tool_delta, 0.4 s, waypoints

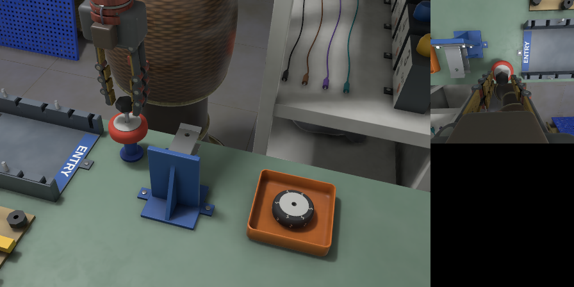R -143 498 609, 0 100 0, -97 0 25, 44. Camera 646, 3 71 71, 100 -4 0

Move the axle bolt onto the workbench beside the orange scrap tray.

R500500500500500500475
